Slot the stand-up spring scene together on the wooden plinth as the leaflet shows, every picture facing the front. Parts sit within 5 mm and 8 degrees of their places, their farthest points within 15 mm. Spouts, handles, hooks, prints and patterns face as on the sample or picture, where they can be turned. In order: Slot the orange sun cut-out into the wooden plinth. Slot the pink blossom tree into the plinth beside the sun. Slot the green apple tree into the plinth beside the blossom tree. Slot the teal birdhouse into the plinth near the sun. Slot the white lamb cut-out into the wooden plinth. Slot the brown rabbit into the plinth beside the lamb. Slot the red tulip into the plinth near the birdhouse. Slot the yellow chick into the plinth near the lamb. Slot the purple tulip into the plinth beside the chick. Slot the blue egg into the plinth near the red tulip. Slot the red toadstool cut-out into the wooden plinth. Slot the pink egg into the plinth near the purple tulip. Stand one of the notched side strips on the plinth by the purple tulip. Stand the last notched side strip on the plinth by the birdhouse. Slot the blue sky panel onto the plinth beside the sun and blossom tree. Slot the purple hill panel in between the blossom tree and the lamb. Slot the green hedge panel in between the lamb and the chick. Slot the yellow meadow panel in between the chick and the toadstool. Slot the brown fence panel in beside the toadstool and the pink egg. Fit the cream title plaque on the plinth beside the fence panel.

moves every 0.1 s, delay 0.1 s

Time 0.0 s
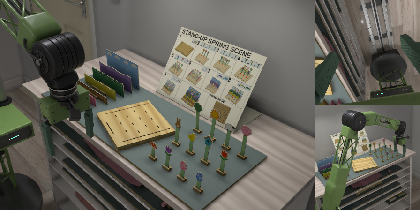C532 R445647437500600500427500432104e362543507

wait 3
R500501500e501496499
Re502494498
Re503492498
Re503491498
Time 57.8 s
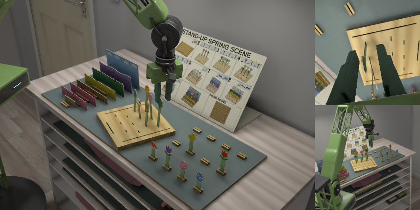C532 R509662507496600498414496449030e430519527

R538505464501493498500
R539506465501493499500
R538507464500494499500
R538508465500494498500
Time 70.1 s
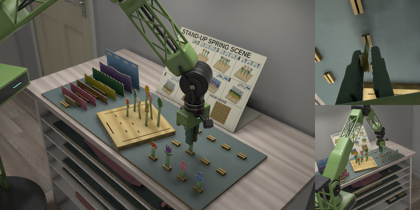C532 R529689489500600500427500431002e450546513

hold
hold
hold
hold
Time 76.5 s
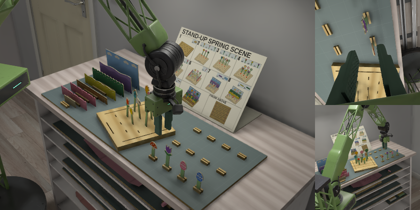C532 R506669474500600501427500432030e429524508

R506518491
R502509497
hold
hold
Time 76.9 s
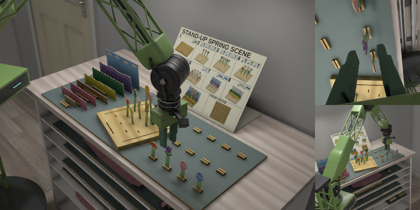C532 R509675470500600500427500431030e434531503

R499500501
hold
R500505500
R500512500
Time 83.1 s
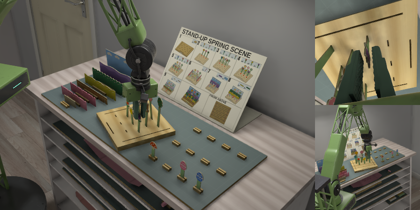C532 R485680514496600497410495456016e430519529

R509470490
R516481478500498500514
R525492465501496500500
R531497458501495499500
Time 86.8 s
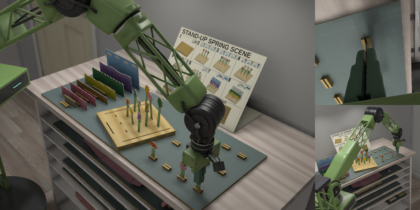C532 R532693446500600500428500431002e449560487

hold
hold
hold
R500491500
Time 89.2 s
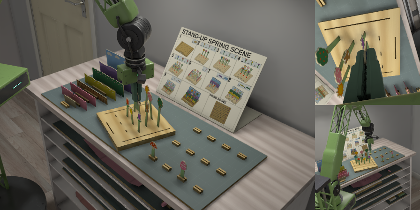C532 R480662514501600500413501451002e413505532

R469514540500504500500
R470521538501503500500
R472526535501502501500
R478534527
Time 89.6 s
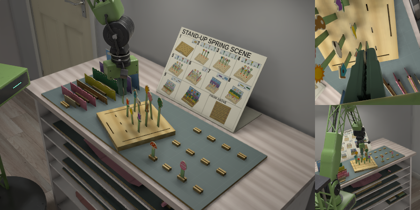C532 R467670531500600500411500455002e414505540

R485538519500501500500
R493533510
R497522504
R499511501
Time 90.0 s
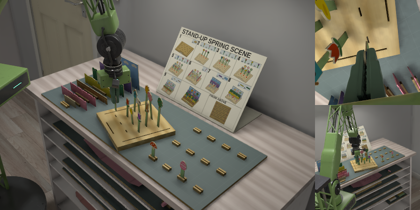C532 R461684538500600500410500456002e424512543

hold
hold
hold
R500503500
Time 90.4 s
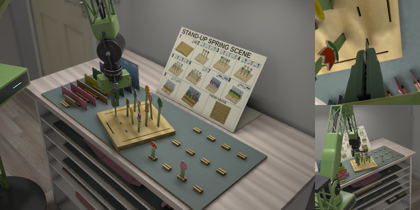C532 R461686539500600500410500456002e425513543

R500505500
R500505500
R500504500
R500505500
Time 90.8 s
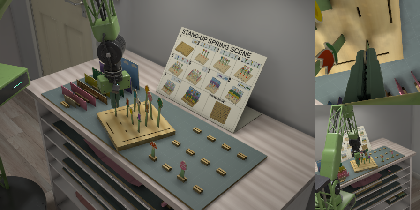C532 R461687539500600500410500456002e426514542

R500506500
R500507501499500503500
R500507501498500505500
R501505500
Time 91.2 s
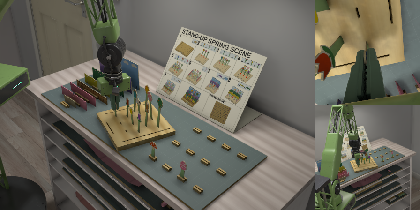C532 R461690539497600499410497456002e430517543

hold
R500501499500500500500
hold
hold
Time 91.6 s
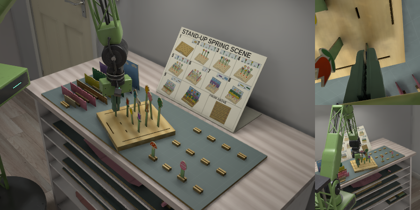C532 R461691539496600498410495456002e430517543

R500501500500500500510
hold
hold
hold
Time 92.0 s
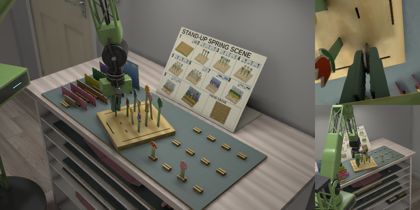C532 R461691539496600498410495456016e430517543

hold
hold
R501490500
R501479500
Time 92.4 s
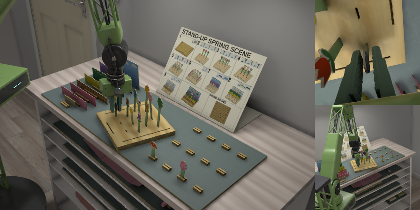C532 R461691539495600498410495456016e429516543

R502467499
R505462496
R513464483500498500500
R521472469500496500514
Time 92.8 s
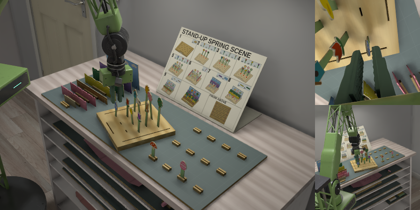C532 R463676537496600498410495456016e418507543

R527484460500494500500
R529490457501493499500
R529495455501492498500
R529498454500491498500
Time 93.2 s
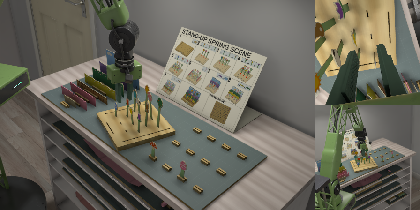C532 R474669520497600499415497448030e417508532

R529501455500491499500
R529503456501492499500
R529506455501492499500
R528509456500492498500
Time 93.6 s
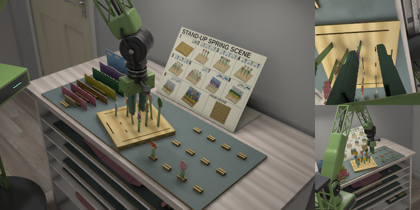C532 R485670502498600500421498438030e421513522

R526516460500494499500
R522521466500496499500
R514522478
R506518490
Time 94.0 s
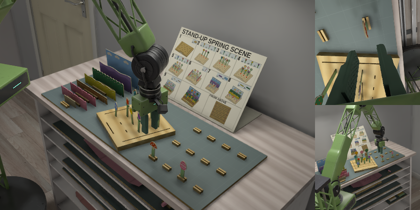C532 R496676485499600500427500431030e428523511

R502510497
hold
hold
R500499500
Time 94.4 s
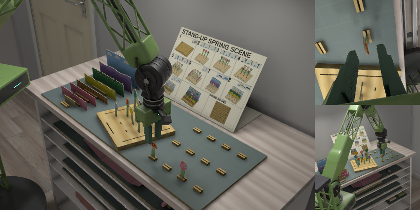C532 R498681482500600500428500431030e432527508

R500501500
R500505500
R500512500
R500522500
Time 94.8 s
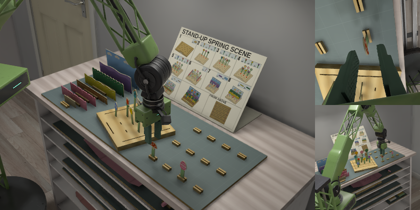C532 R498682482500600500428500431030e433528508

R500528500
R501524500
R500516500
R500507500
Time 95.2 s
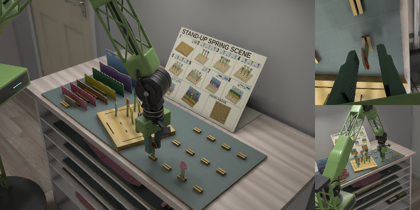C532 R498693482500600500428500431030e438534506

hold
hold
R499500500500500500470
hold
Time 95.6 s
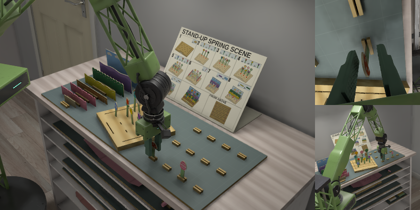C532 R498694482500600500428500431030e438534506

R500500500
hold
hold
hold
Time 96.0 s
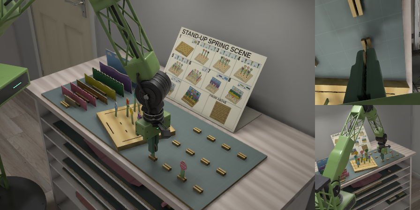C532 R498694482500600500428500431002e438534506

hold
hold
hold
hold
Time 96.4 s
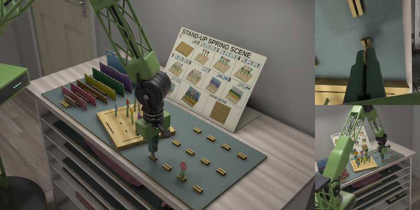C532 R498694482500600500428500431002e438534506

R500491500
R500480501
R497466504
R494459509500501500500
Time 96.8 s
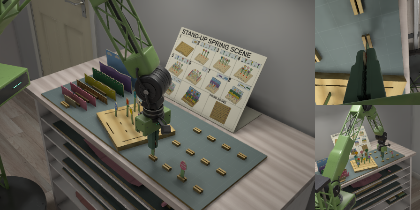C532 R497686483500600500428500431002e434529508

R485461520500503500500
R478470531500506500500
R473482539500508500500
R471492542500509501500
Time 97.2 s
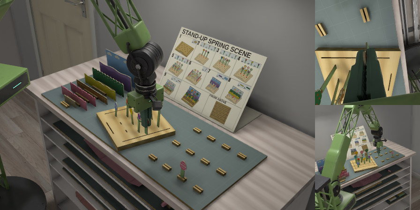C532 R489672495501600500422500437002e424516517

R470500543501510501500
R470505542501511500500
R469509542500510500500
R471513541500509501500
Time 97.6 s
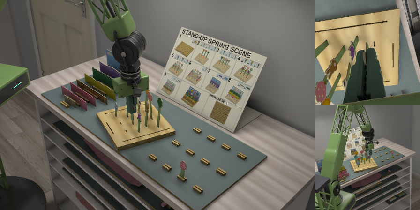C532 R476674513501600500414500450002e420511528

R475520536501507501500
R479526528501504500500
R487526517500502500500
R495520507
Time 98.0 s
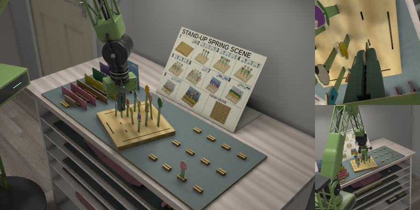C532 R467684526500600500410500456002e425514534

R500510501
R500503500
hold
hold
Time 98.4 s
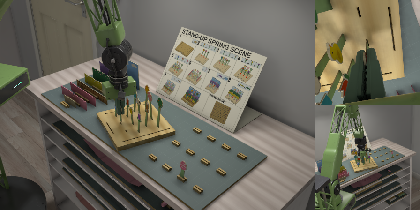C532 R467687526500600500410500456002e427515534

R500503500
R500506500
R500506500
R500504500
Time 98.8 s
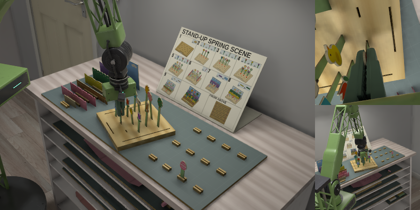C532 R467689526500600500410500456002e428517534

R500504500
R500506500
R500507501502500498500
R499507500503500496500
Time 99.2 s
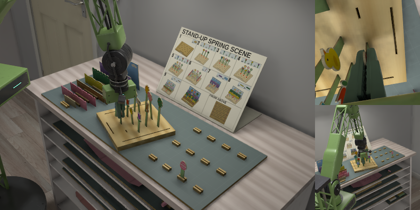C532 R467691526501600501410501456002e430518533

R499505499502500496500
hold
hold
hold
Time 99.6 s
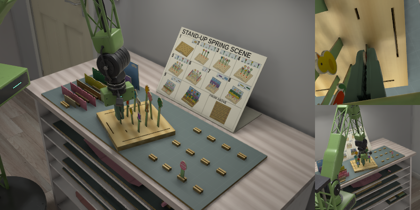C532 R467692526505600502410505456002e430518532

R500501500500500500510
hold
hold
hold
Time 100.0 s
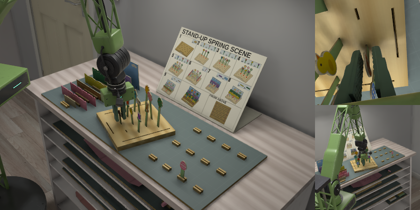C532 R467692526505600502410505456016e430519532

hold
hold
R500491500
R499480499
R499469498
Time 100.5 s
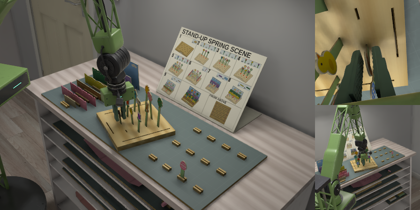C532 R467690526505600502410505456016e427516532

R502463495
R511465485500499501500
R520472474500498501514
R528482465500496501500
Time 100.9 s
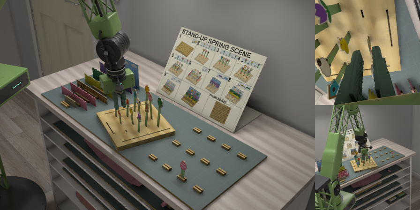C532 R470675522504600502411505455016e417508531

R531488462499495501500
R533493460499494500500
R533495461499494500500
R532496460499494501500
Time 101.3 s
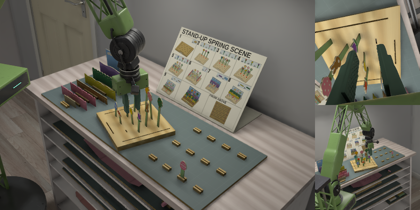C532 R481670507503600502414504449030e418510524

R533499461499493501500
R534500460499493500500
R533500460499494500500
R533501460499494500500
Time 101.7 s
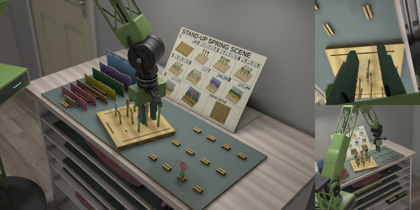C532 R495669490501600502419502441030e424518515

R533504460499494500500
R533506460499494501500
R532509461499495501500
R530514465499496500500
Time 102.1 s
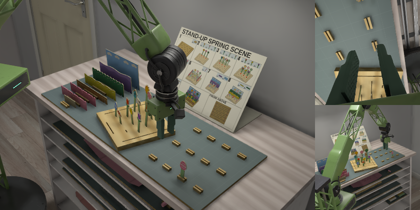C532 R511671470500600501426500433030e434531502

R526518469
R517519480500499499500
R508518491
R502509497
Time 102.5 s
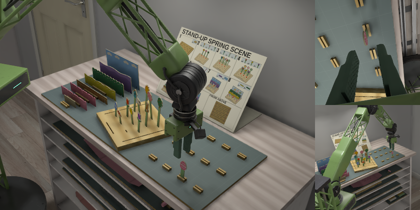C532 R520678458500600501428500431030e440542496

R501503499499500500500
hold
hold
R499505500
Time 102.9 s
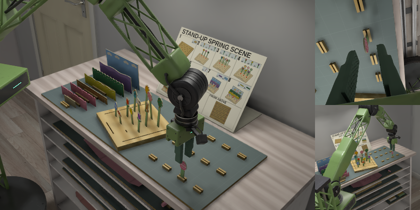C532 R521680458500600500428500431030e441542496

R499512500
R500523500
R501529500
R500525500
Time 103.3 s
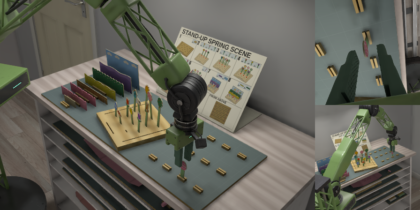C532 R520687458500600500428500431030e444547494

R500516500
R500507500
hold
hold
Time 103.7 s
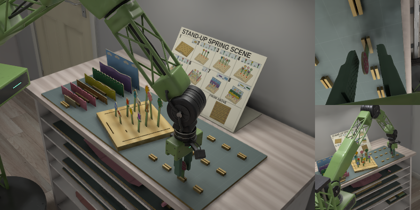C532 R521693458500600500428500431030e445550494

R500499500500500500470
hold
R500500500
hold
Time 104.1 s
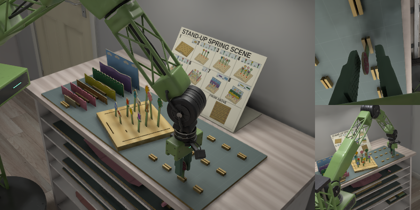C532 R520693458500600500428500431013e445549494

hold
hold
hold
hold
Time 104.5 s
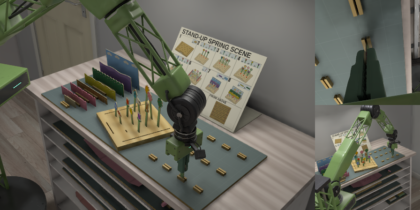C532 R520693458500600500428500431002e445549494

hold
hold
R499491501
R497482503
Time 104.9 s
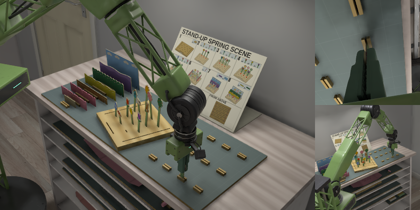C532 R520693458500600500428500431002e445549494

R489476513500501500500
R479478524500502500500
R471479533500504500500
R468481537500506500500
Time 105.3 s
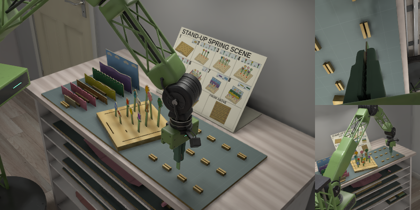C532 R514683465500600500426500433002e438537501

R466485539501507501500
R465487539501508501500
R465488540500508500500
R466488540500508500500
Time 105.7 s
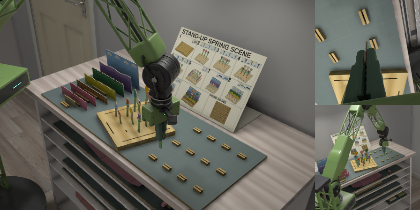C532 R502677480500600500420500440002e431526508

R465490540501508501500
R465494540501507501500
R465500541500507501500
R466505540500507500500
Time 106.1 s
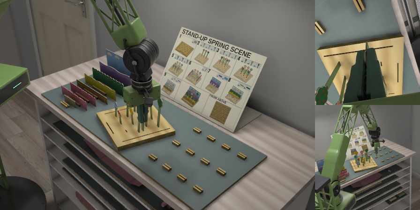C532 R485673500500600500413500451002e422514522

R471518533501505500500
R477527525
R487528515
R495521506
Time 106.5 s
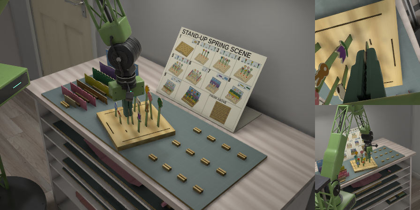C532 R474682513500600500410500456002e425515526

R499512501
hold
R500499500
hold
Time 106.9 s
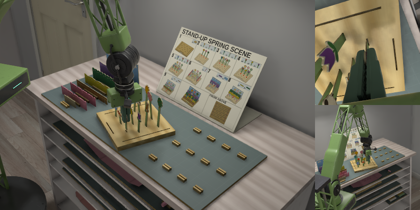C532 R473686514500600500410500456002e427517526

hold
hold
R500503500
R500505500
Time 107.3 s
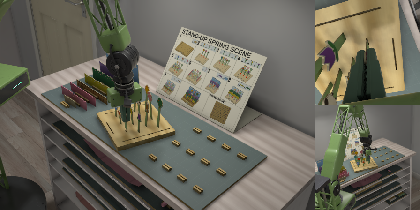C532 R473686514500600500410500456002e427517526

R500506500
R500505500
R500505500
R500505500499500501500
